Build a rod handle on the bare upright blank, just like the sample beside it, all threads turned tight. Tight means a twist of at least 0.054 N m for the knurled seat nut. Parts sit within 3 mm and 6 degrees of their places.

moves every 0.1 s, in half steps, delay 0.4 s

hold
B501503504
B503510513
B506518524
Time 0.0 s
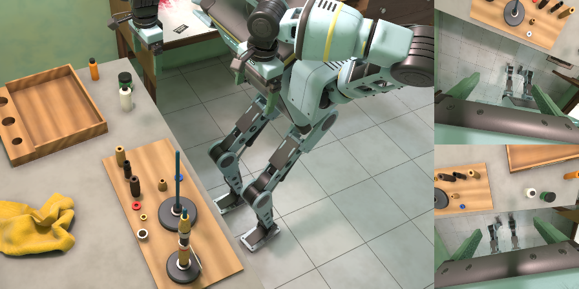C548 R462699500500600500445500584110e439655573 L532679446501600499445501584110e604623418

B508523532
B508524533
B506521527
B503513516
hold
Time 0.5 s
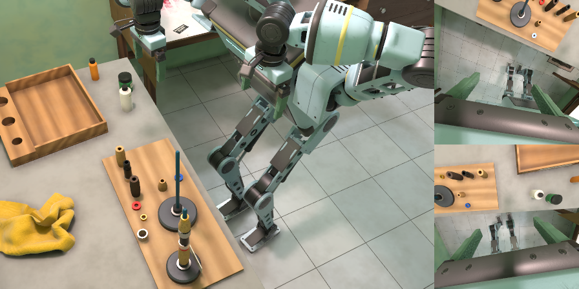C548 R466699487500600500440500580110e438655558 L540679437501600499440501580110e613623414

hold
hold
hold
hold
hold
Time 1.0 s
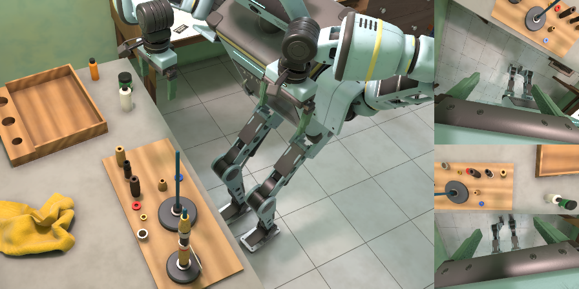C548 R471698475500600500436500577110e439655545 L547680429501600500436501577110e621623411

hold
R496508498498500502460
R491520493494502506460
R483538487491504515460
R475554484485504521460
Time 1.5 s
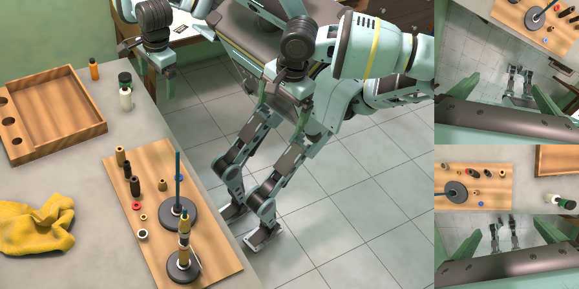C548 R470699476500600500436500577110e439655545 L547679430501600500436501577110e621623411

R468566478482506523472
R466572476482506525500e494518498
R466574474480506527500e494522494
R466572474480506529500e493528486
R466574476480508527500e491536485
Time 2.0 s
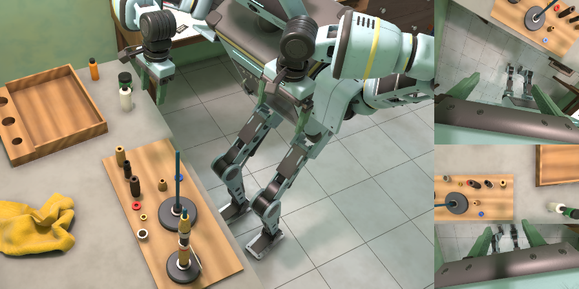C548 R466708473488599492438499578056e438657546 L547679430501600500436501577110e621623411

R464572476480508527500e493538480
R464572476480506529500e494542474
R466568476480506529500e496544470
R470564478482506525500e496542472
R475556482483504521500
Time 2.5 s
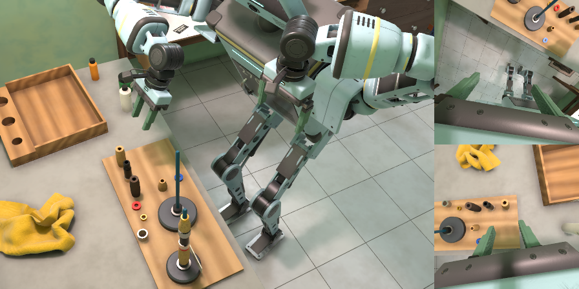C548 R457728466463590476444498583050e436665543 L547679430501600500436501577110e621623411

R481540487487502517500
R487522493493502511500
R494510496496502504500
hold
R500500500
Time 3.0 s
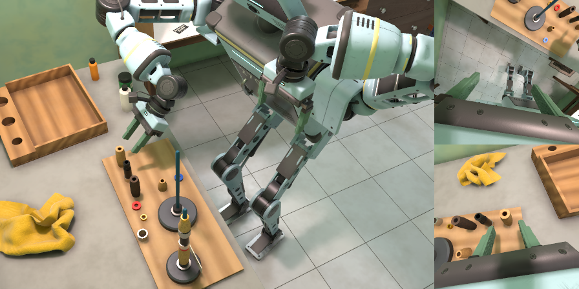C548 R448746461441573464448500585050e435678535 L547679430501600500436501577110e621623411

hold
R498502500
R492508497
R483516491500500502500
R473526488
R469532484
R475526486
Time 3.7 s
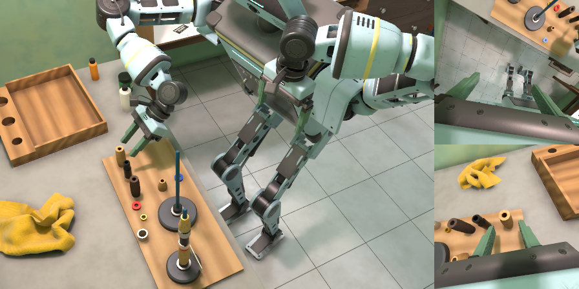C548 R448748460440571464449500586050e435679535 L547679430501600500436501577110e621623411

R485516491500500500460
R494506496500500500460
R498500498500500500460
R500498500500500500464
R500500500
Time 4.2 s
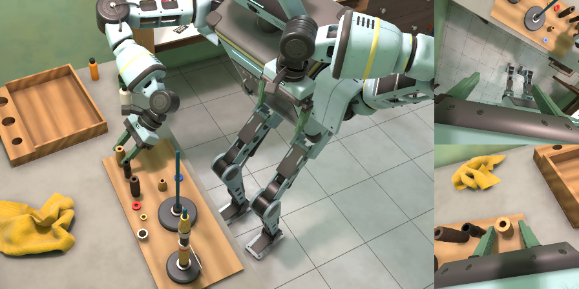C548 R441755456439570464449500586050e435684534 L546679430501600500436501577110e621623411

hold
hold
hold
hold
R500488500
R502472500
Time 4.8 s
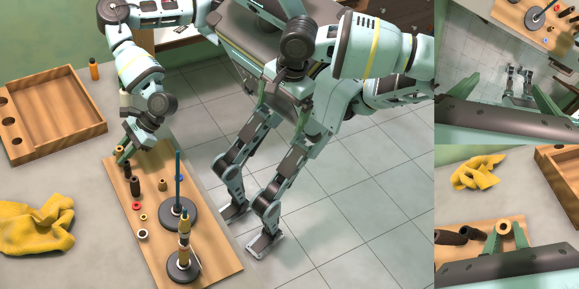C548 R440755456439570464449500586027e435684534 L547679430501600500436501577110e621623411

R504446498
R507426491500498500500
R520416477500488500500
R536414464500476500500e510446497
R545414455500472500500e513444491
R547418453500472500500e515446489
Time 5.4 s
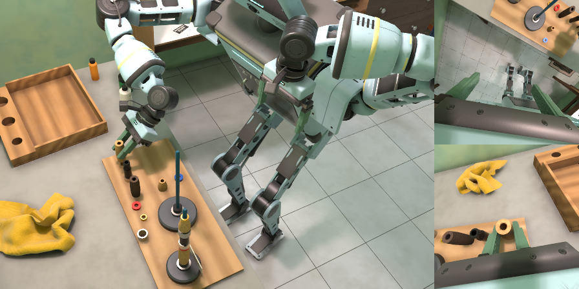C548 R441747456439570464449500586027e435680535 L547679430501600500436501577110e621623411

R547418453500472500500
R547416451500472500500
R547418453500472500500
R549418453500472500500
R547416453500472500500
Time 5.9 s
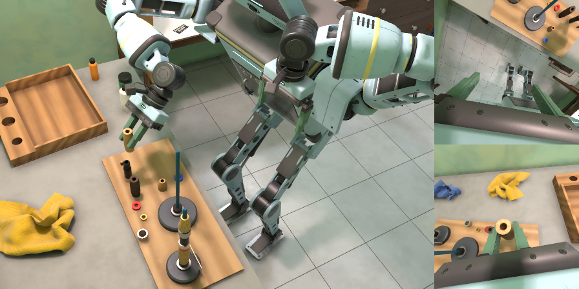C548 R451724445448570451431500572027e437666534 L547679430501600500436501577110e621623411

R547416453500472500500
R549418455500472498500
R549420455500472498500e523470480
R551422451498470500500e524472476
R555428448498468500500e526480468
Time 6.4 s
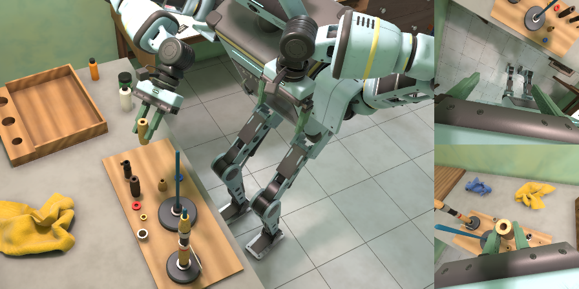C548 R464701432463571440415499552027e442655530 L547679430501600500436501577110e621623411

R557444446500472500500e527488460
R555462448500478500500e529492456
R541480459500484500500
R526492474498490500500
R511500489
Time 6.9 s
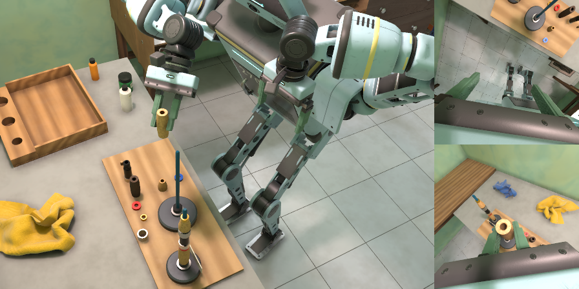C548 R478680419482571432404500526027e449647524 L547680430501600500436501577110e621623411

hold
R500500500
hold
R500502500
R500512500
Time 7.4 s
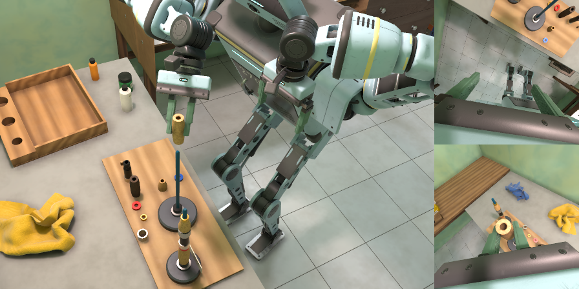C548 R486676411489570430401500516027e454647515 L547679430501600500436501577110e621623411

R498522498500498500500
R498528498
R498532498500498502500
R498532498
R498526500
R500524500
R500526500
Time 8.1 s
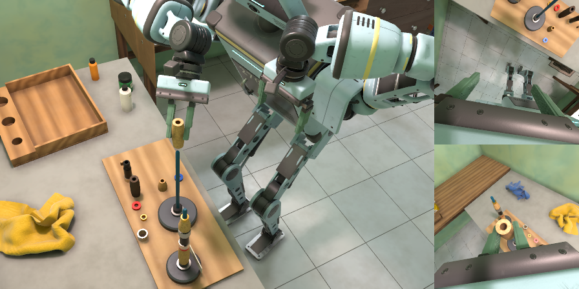C548 R486681410489570430401500515027e453649515 L547679430501600500436501577110e621623411

R500540500
R500556500
R500576500
R498592498
R498598498e491542487
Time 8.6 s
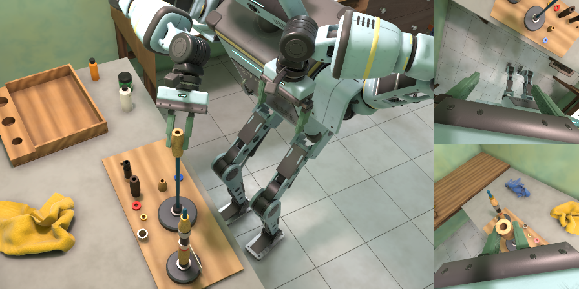C548 R486688410489570430401499515027e452652514 L547679430501600500436501577110e621623411

R500598500
R500598498
R500598498
R498596498
R498594500
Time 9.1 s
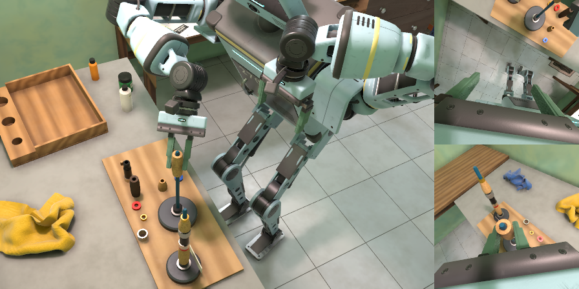C548 R486711410489570430401499515027e448664511 L547679430501600500436501577110e621623411

R500580500
R500558500
R500536500
R498520500
R498510500
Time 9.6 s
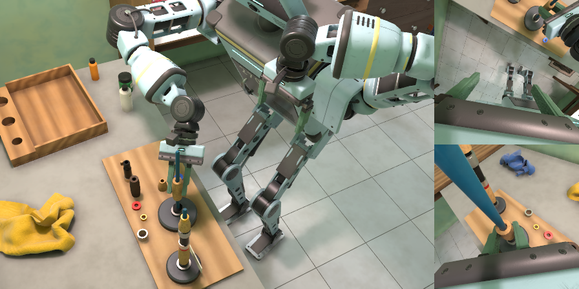C548 R486735410489570430401499514027e447677509 L547679430501600500436501577110e621623411

hold
hold
hold
hold
hold
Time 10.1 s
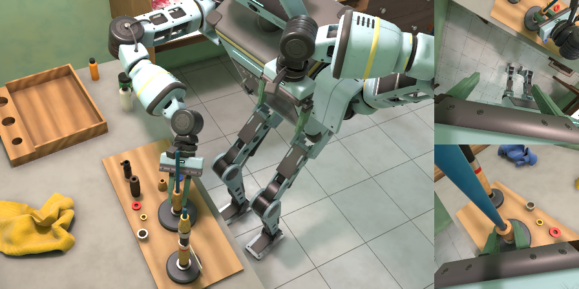C548 R486745410489570430401499514026e447684508 L547679430501600500436501577110e621623411

R498498500
hold
hold
hold
R498500500500502500520
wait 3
R502500506
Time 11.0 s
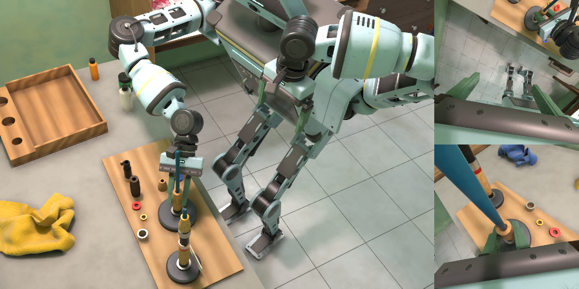C548 R486745410489570430401500515031e447684508 L547679430501600500436501577110e621623411

R503500516
R502500536
R502500558500500500503
R482500559508500499500e477478540
R451498539522500497500
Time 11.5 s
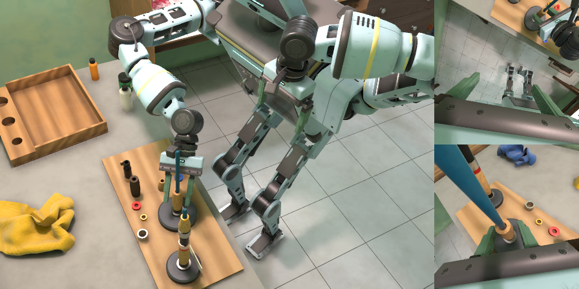C548 R486745412489570430401499515046e446684509 L547679430501600500436501577110e621623411

R431498513532500496500
R423500491536500494500
R426510477536500494500
R434522472534500494500
R447536484532500494500
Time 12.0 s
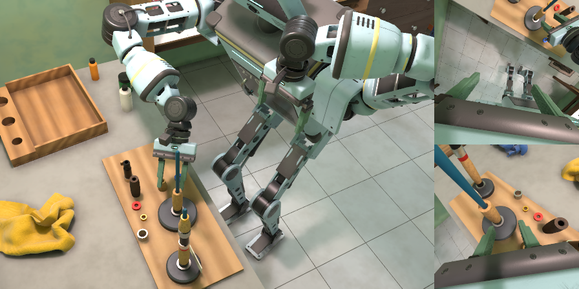C548 R477744423490579440401499515049e442676517 L547679430501600500436501577110e621623411

R458544501530500494500
R469540512524500496500
R479528513516500499500
R491516509508500499500
R496506504
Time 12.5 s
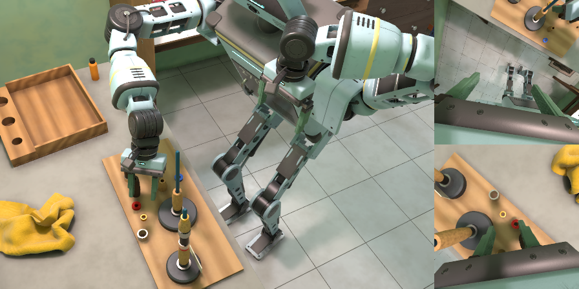C548 R460752419495594467401500515049e446678509 L547679430501600500436501577110e621623411

hold
hold
hold
R498508496
R498516494502500502500
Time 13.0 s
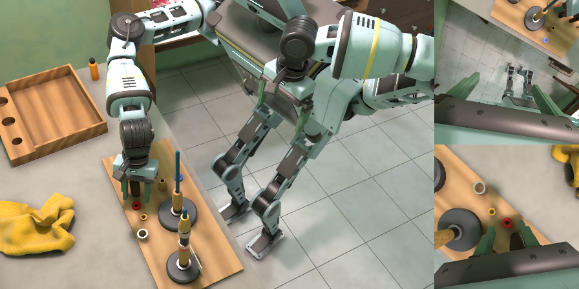C548 R457756421496597474401500515049e447681508 L547679430501600500436501577110e621623411

R497526490
R497528486
R499524490
R500514494500500500460
R500506496500500500460
R500500498498500500460
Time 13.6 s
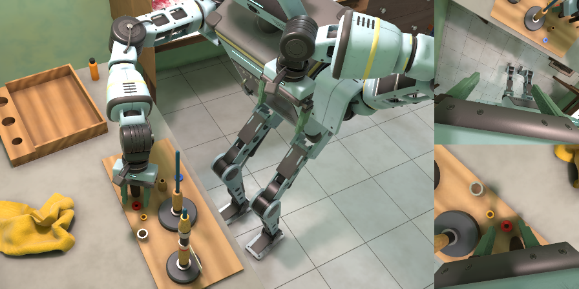C548 R457760419495597476401499515049e448683506 L547679430501600500436501577110e621623411

R500498500498500500470
hold
hold
hold
hold
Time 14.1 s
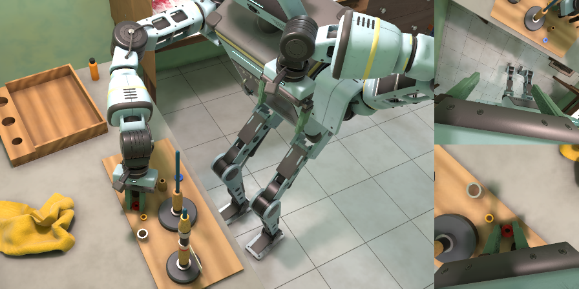C548 R457762418495597475401499515025e449685504 L547679430501600500436501577110e621623411

hold
R500486500
R500470500
R502442502
R502420506e497448512
R507404518502496500500
R512402531502492500500
R517412549500490500500
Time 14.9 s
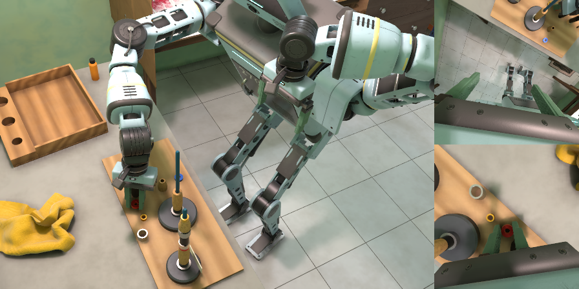C548 R457759418495597475401499515025e449684505 L547679430501600500436501577110e621623411

R520428565500490500500
R525474578500492500500
R528524582502492498500
R525564573502490498500e475512550
R520586557500490498500
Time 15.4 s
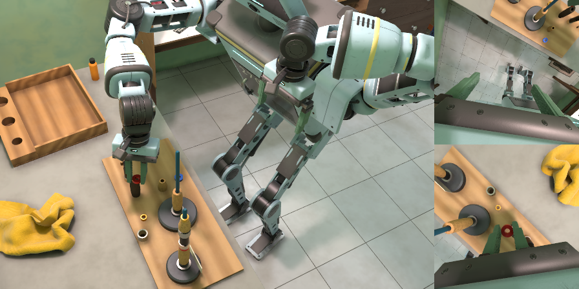C548 R459735425496597475401499511025e446669513 L547680430501600500436501577110e621623411

R515594545500492500500
R512590535500492500500
R508578524
R505562512
R502540504
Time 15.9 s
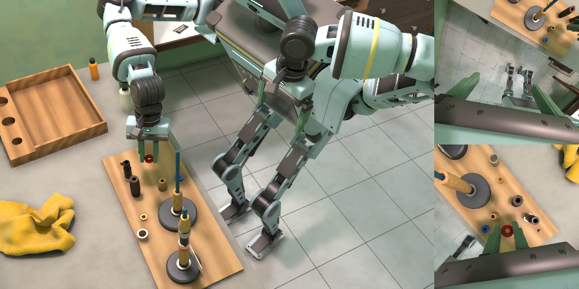C548 R466742444499597474400500502025e439669527 L547680430501600500436501577110e621623411

R500522500500500500519
R500510500
hold
hold
hold
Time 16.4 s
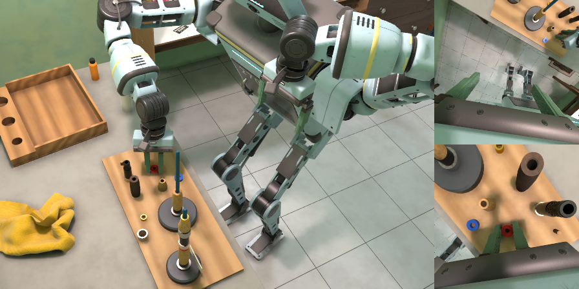C548 R468761450500597474400500498025e437679528 L547679430501600500436501577110e621623411

R500498500496500500500
R500496502492500501500
R498492504484500499500
R498488504476500500500
R498486504470500500500
R500484506468498500500e488510555
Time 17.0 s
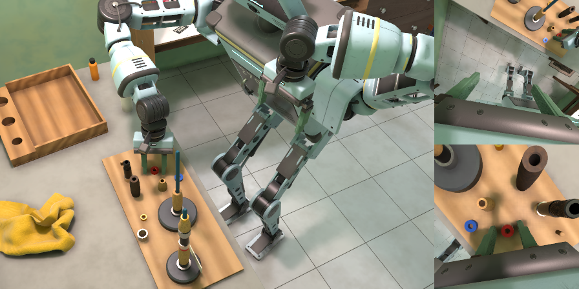C548 R468762450500596473400500498044e437680529 L547679430501600500436501577110e621623411

R500482506468498498500e488516559
R500482506466500498500
R501486508470500498500
R498482506472500500500
R498488504480500499500
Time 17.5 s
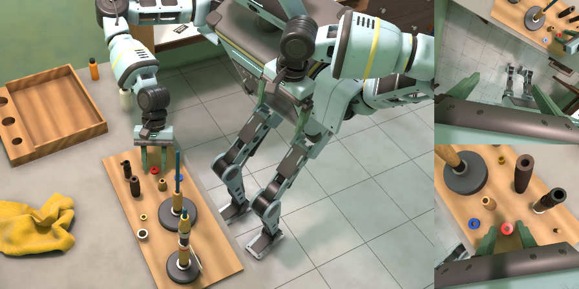C548 R468758451500586450400499498044e433683543 L547679430501600500436501577110e621623411

R500494502488500501500
R500498500
hold
hold
hold
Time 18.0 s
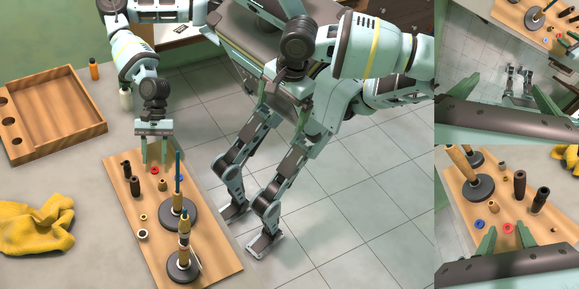C548 R468755453501573431400500498044e432690555 L547679430501600500436501577110e621623411

hold
hold
R502502500
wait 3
R500506498
R502514494
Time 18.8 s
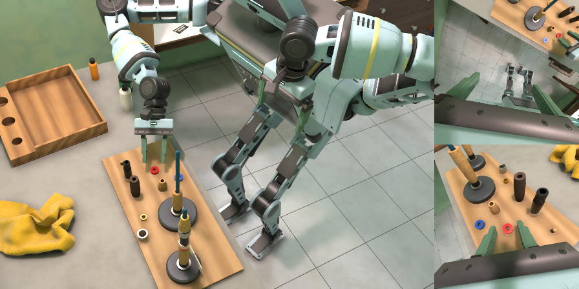C548 R468755453501571430400499498044e432691555 L547679430501600500436501577110e621623411

R501524490
R501528488
R499524490
R499514492500500500460
R500506496500500500460
R500500500500500500465
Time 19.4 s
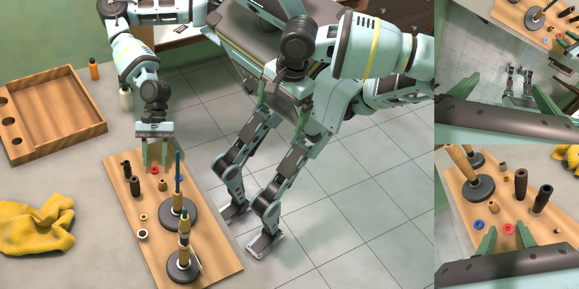C548 R468758451501571430400499498044e432695553 L547679430501600500436501577110e621623411

hold
hold
hold
R500488500
R500474500
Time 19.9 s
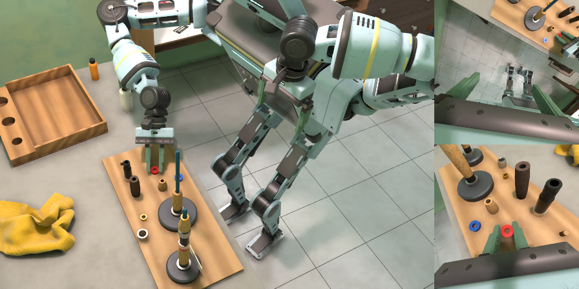C548 R468761450501571430400499498025e432696552 L547679430501600500436501577110e621623411

R503452492
R509434483e499450484
R516420473e502440470
R518414465e504438466
R519412461e506440466
R519410461e510438463
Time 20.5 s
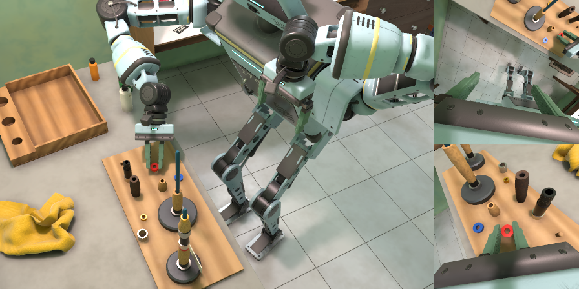C548 R468755449501571430400499498025e432692552 L547679430501600500436501577110e621623411

R519410461e516438463
R517410461e518438467
R517410461
R519410461
R520412463
